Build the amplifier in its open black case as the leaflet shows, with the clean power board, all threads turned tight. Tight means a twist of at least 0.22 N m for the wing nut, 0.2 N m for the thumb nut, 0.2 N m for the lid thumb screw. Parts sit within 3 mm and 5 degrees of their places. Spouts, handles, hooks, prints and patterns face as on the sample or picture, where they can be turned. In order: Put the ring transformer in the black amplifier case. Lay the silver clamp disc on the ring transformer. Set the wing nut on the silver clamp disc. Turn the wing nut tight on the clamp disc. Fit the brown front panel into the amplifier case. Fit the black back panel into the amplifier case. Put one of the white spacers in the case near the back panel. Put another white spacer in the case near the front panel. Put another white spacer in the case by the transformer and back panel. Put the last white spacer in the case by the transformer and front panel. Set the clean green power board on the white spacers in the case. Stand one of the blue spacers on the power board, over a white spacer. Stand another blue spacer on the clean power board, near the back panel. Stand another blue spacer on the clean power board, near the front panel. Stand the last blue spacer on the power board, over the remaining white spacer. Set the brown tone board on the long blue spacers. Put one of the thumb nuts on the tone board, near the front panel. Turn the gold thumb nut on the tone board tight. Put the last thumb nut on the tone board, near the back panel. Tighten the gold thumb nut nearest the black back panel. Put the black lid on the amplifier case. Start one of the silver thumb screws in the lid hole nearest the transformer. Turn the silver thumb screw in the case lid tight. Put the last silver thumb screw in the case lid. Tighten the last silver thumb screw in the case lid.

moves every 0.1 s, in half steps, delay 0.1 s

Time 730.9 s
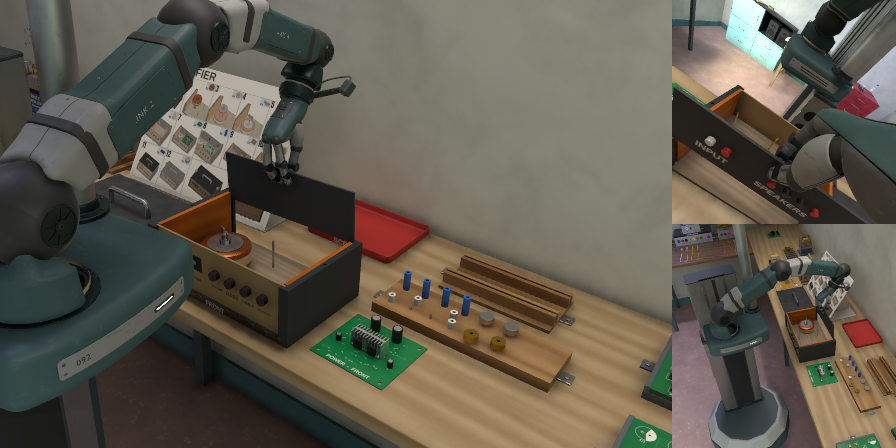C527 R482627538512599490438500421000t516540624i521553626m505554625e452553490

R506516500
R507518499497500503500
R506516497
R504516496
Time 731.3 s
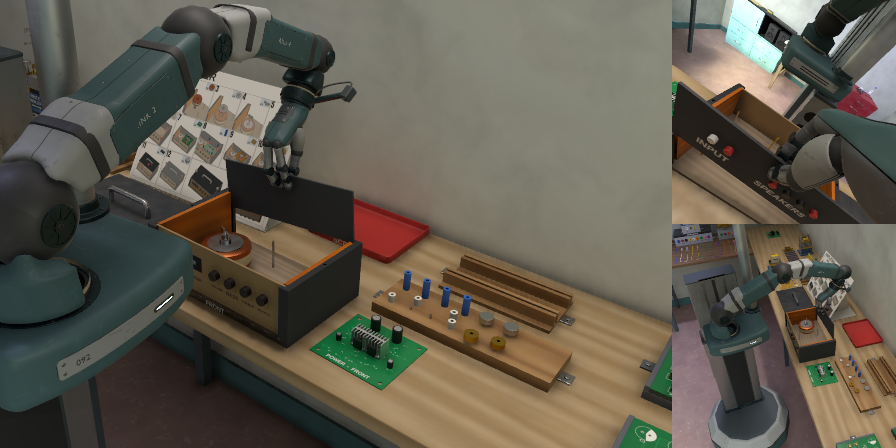C527 R482629538511599488438497421000t515540624i521553626m505554625e453557492

R506516497
R503498497
hold
hold
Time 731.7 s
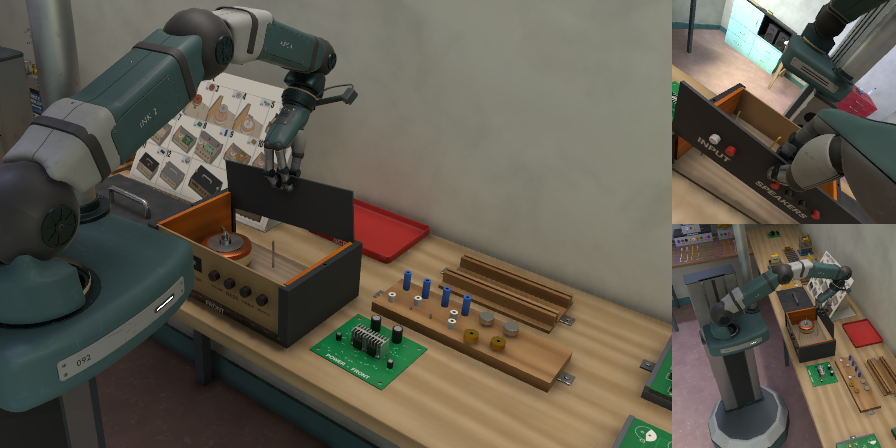C527 R483629538511599488438497421000t517540625i521553626m505554625e453557491

hold
hold
hold
R503496497
R504492496500502500500
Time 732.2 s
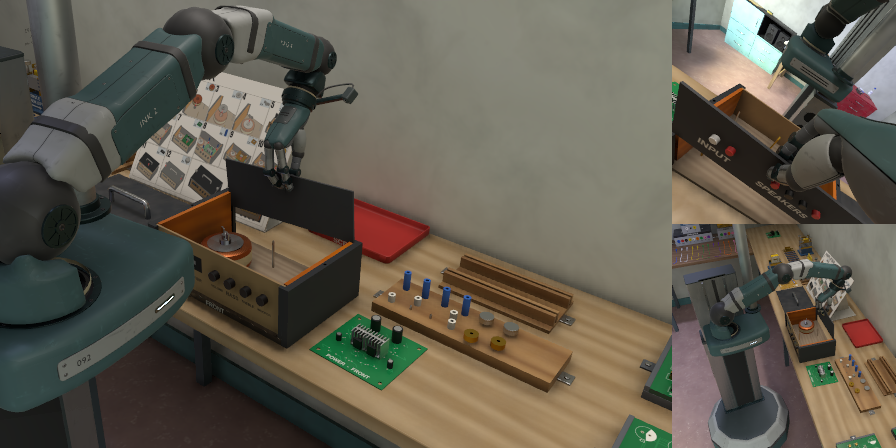C527 R483629538511599488438497421000t517540625i521553626m505554625e453556491

R506490495
R506492495t504520492
R504494496
R501498499
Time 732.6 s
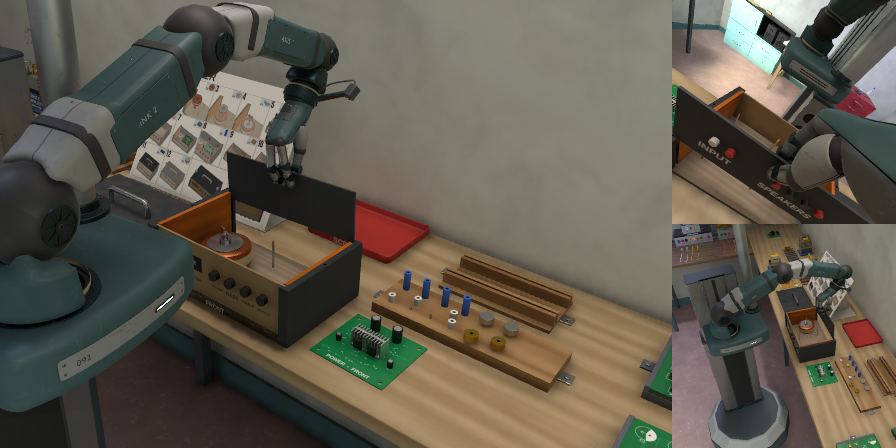C527 R483627537511599488438497422000t516540625i521553626m505554625e453555491

hold
R499502501
R499502501
R497504500
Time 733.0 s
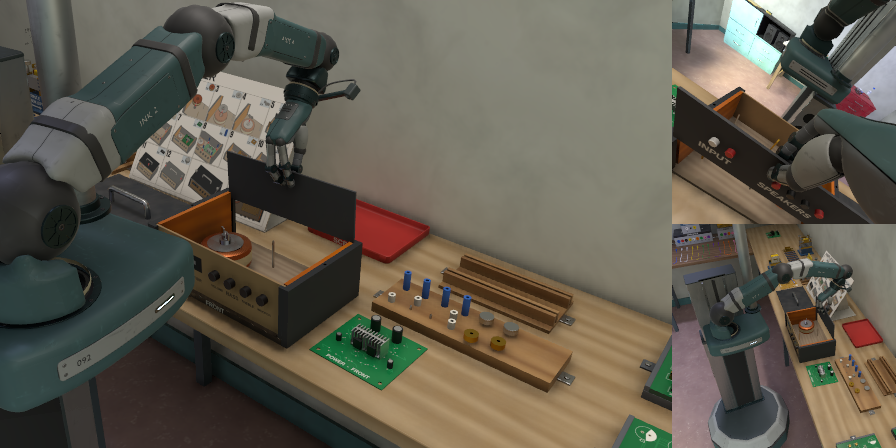C527 R483627538511599488438497422000t516540625i521553626m505554625e453556491

R499504499
R500504500
R501504499
hold
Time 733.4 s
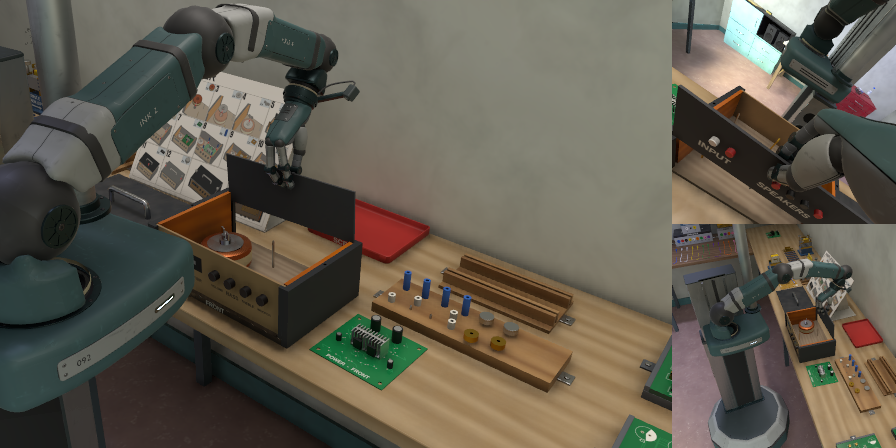C527 R483628538511599488438497422000t516540625i521553626m505554625e453556491

hold
R500500500
R499500501
hold
R499500501
R500502500
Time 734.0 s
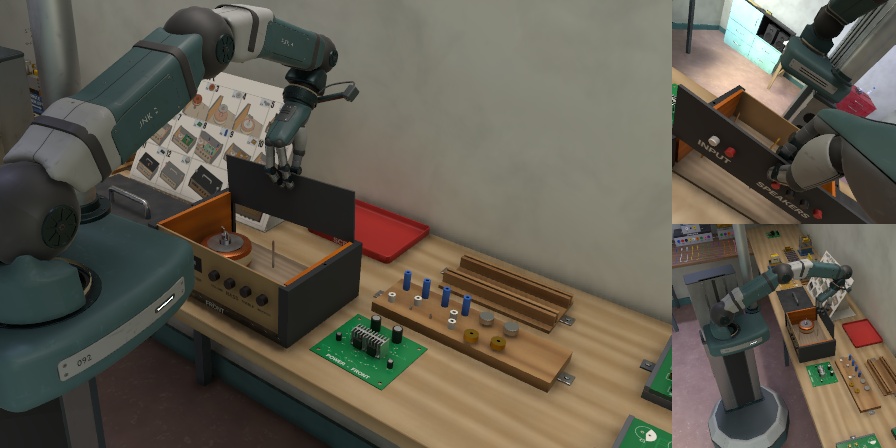C527 R483628538511599488438497422000t516540625i521553626m505554625e453556491

R500504500
R500506500
R500506500
hold
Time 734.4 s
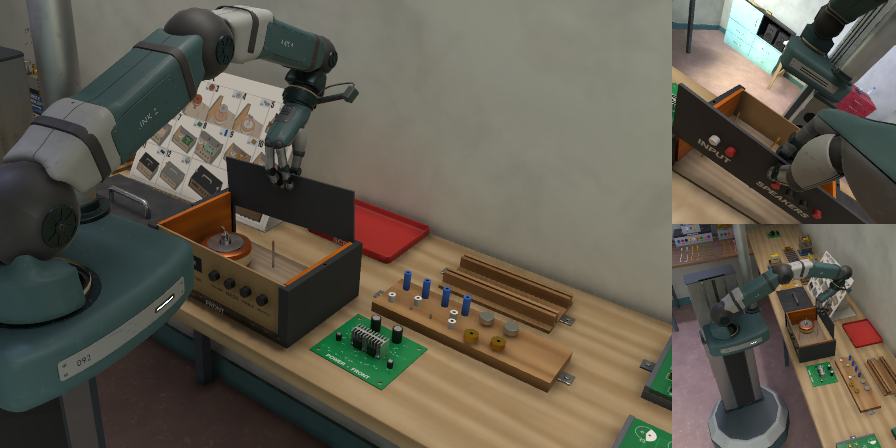C527 R483629538511599488438497422000t516540625i521553626m505554625e453557492

hold
hold
R503496497503500500500
R506490495
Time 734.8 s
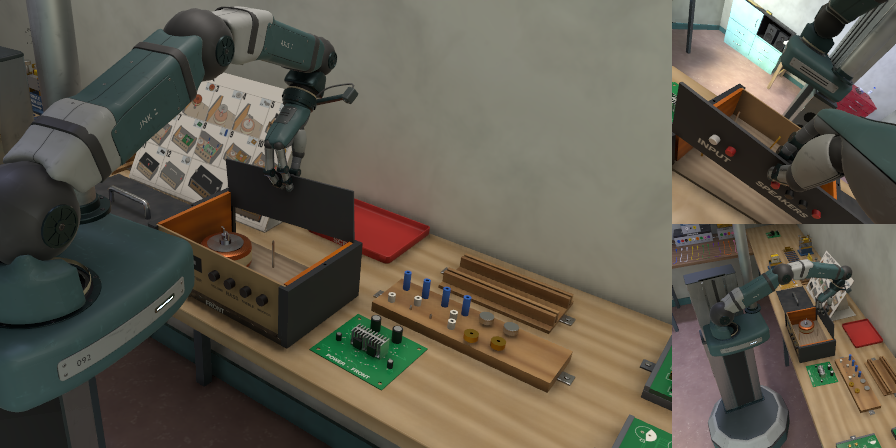C527 R483629538511599488438498421000t516540625i521553626m505554625e453556491

R506486495501500501500
R506488495
hold
hold
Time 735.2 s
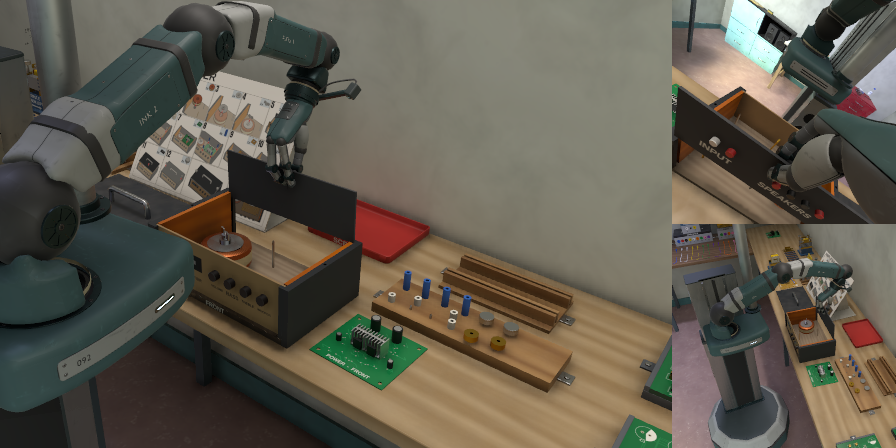C527 R484627537510599489438498421000t516540625i521553626m505554625e453555491

R500500500
R500500503
hold
hold
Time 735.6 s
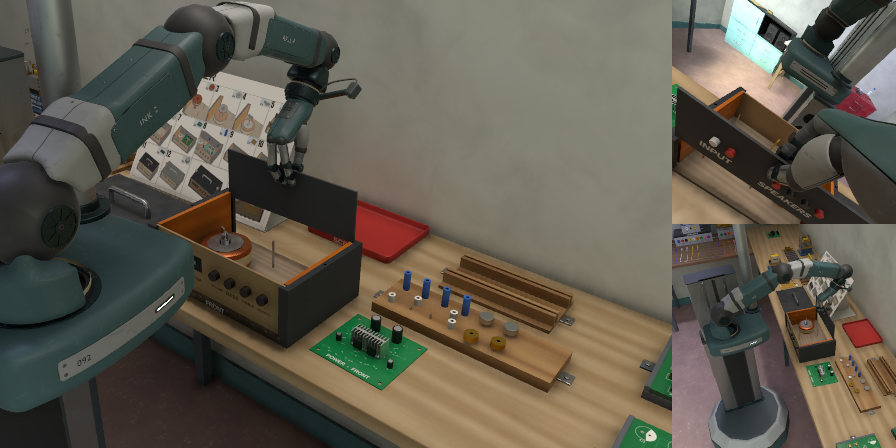C527 R484627538510599489438498421000t516540625i521553626m505554625e454556491

hold
R499498501
R498498504
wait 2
Rt503519492
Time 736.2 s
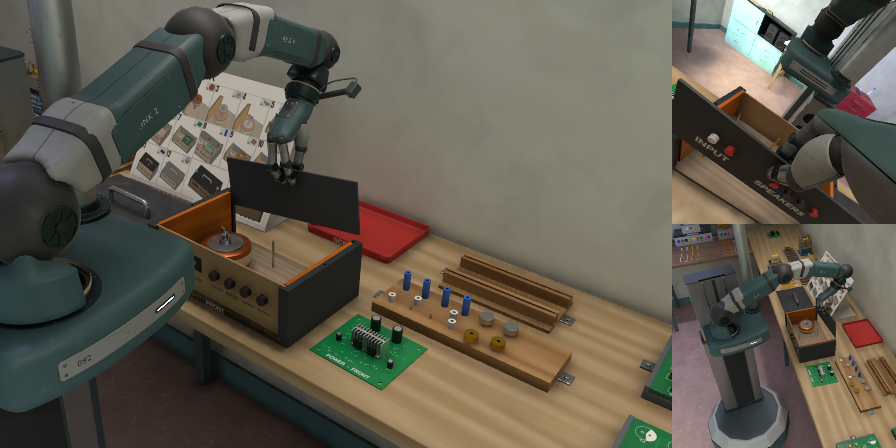C527 R484626538511599489438498421000t517540625i521553626m505555625e453556491

hold
hold
hold
R497492497506498500500
R495488494511498498500
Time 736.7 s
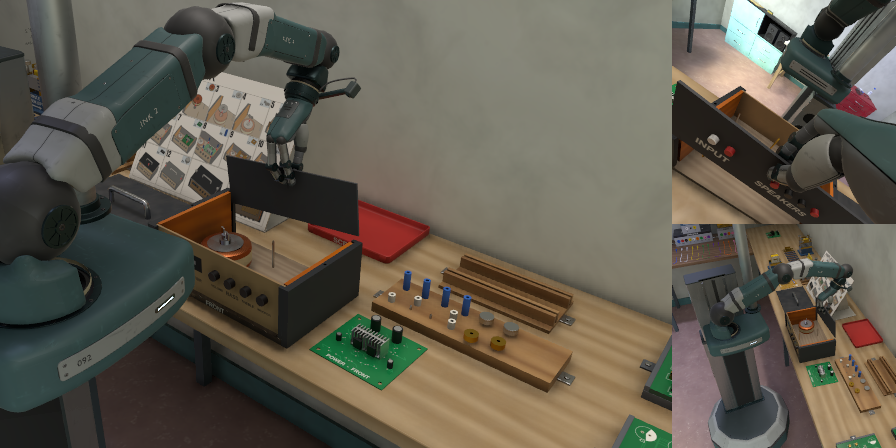C527 R484626538511599490439499421000t516540624i521553626m505555625e453555491

R492486491514498495500
R492488488514498495500
R495492491513498496500
R497496494510498496500
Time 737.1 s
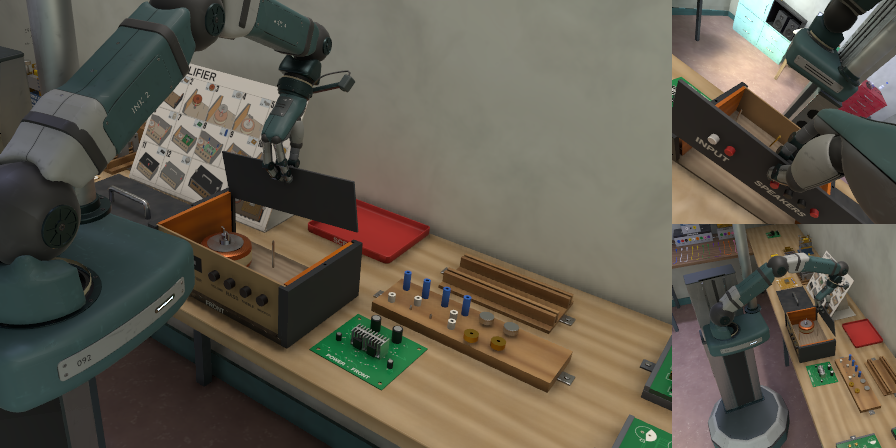C527 R482624537515599500440509420000t516540624i521553626m505554625e450544486

R499502496
R500506497
R503510497
R504508499
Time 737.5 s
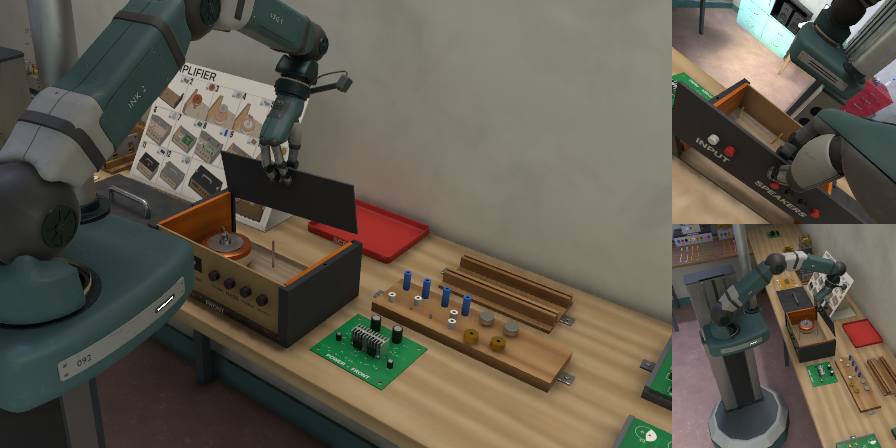C527 R482625536516599502441511420000t516540624i521553626m505554625e450542485

R501504499
hold
hold
hold
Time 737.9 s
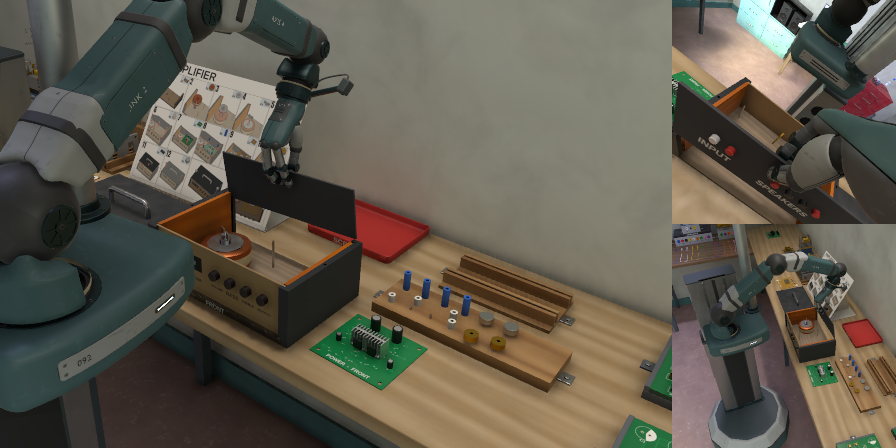C527 R482626536515599502441511420000t516540624i521553626m505554625e450542485

hold
R497502500
R496502498
Rt502519493i499487495
R499500499
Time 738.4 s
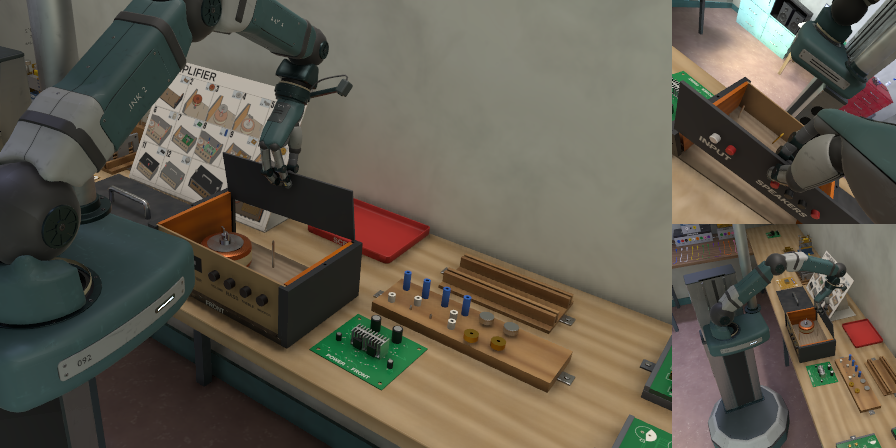C527 R482626536516599502441511420000t516540624i521553626m505554625e450542485

hold
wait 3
R500500500
R500502500
R499504501
